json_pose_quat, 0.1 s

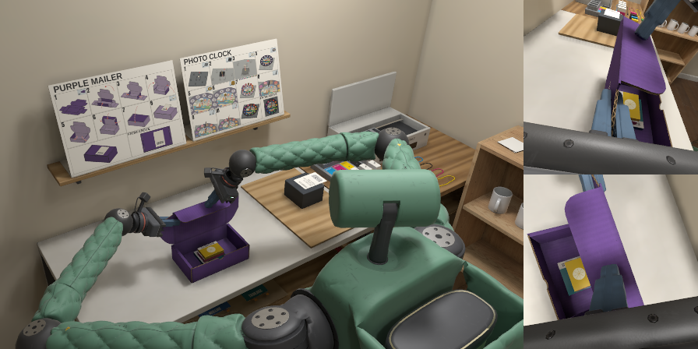R 796 -24 210, 37 38 -84, 93 -15 34, 0. L 829 86 160, 0 -93 -37, -100 0 1, 3. Base. Camera -456 706 1285, 67 -50 -55, -58 -81 4
{"right": {"position": [0.796, -0.024, 0.210], "rotation": [0.014, -0.704, -0.653, -0.279], "gripper": 0.000}, "left": {"position": [0.829, 0.086, 0.160], "rotation": [0.398, 0.587, -0.585, 0.393], "gripper": 0.003}, "base": [0.000, 0.000, 0.000]}

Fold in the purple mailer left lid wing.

{"right": {"position": [0.798, -0.025, 0.222], "rotation": [0.042, -0.703, -0.665, -0.247]}, "left": {"position": [0.830, 0.088, 0.160], "rotation": [0.399, 0.591, -0.580, 0.393], "gripper": 0.000}, "base": [0.000, 0.000, -0.001]}
